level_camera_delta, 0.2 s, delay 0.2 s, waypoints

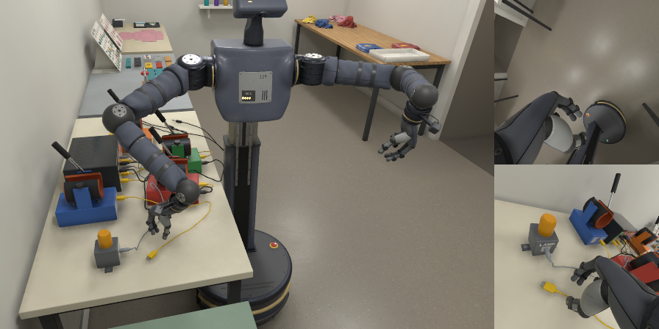R -258 839 927, -6 99 -9, -82 0 57, 29, tips 15 25 124, 24 69 125, 6 69 125, -10 40 66, -22 39 59. L 471 579 1046, -66 74 12, -74 -61 -28, 29, tips 15 -25 124, 23 -68 126, 6 -69 125, -10 -40 66, -22 -39 59. Base. Camera 1711, 2 52 85, 100 -4 0

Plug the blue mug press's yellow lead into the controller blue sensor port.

R489515485500500500499t500500500i500500500m500499500r500500499l501500499 L500500501500500500501t499501500i500499500m500500500r500500500l501500499 B500500500
